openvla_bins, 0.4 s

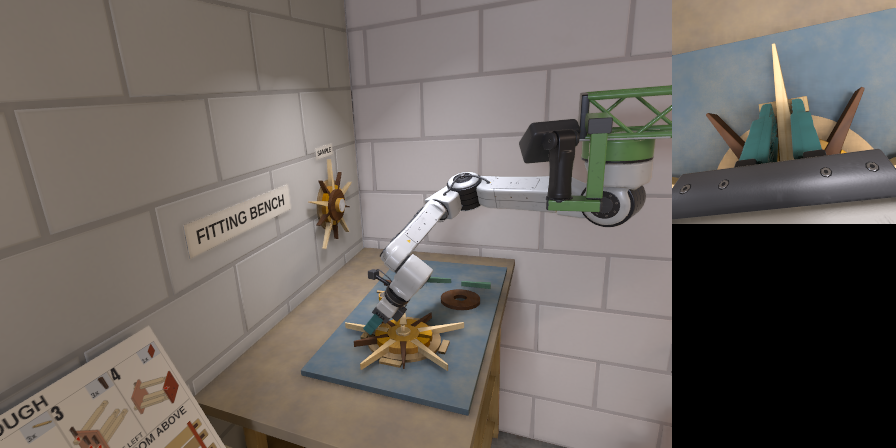R 101 292 1218, -46 73 50, 45 -30 84, 20. Base. Camera 679, -9 -96 -28

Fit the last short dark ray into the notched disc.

140 79 155 125 137 124 53 128 128 128
